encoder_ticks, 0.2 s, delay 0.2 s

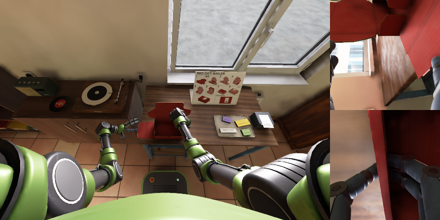R joints -20 9 75 -38 -98 -71, 491 -144 39, 0 0 -100, 1 100 0, 3, tips 0 -11 144, 12 10 145, -12 10 145. L joints 29 5 70 38 -82 -105, 499 223 83, 36 -91 -21, -8 19 -98, 126, tips 0 76 145, 12 -74 147, -12 -73 146. Torso joints 714. Base. Head 0 58. Camera 103 1 946, 53 0 -85, 0 -100 0
1822,2153,2907,1619,928,1244,3,0,-11,144,12,10,145,-12,10,145,2381,2105,2841,2482,1110,849,126,0,76,145,12,-74,147,-12,-73,146,714,0,0,2048,2048,2707

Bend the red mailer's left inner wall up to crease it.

1822,2153,2906,1619,928,1245,0,0,11,133,12,-7,136,-12,-11,134,2374,2101,2845,2483,1114,854,126,0,75,145,12,-74,146,-12,-74,146,714,0,0,2048,2048,2707
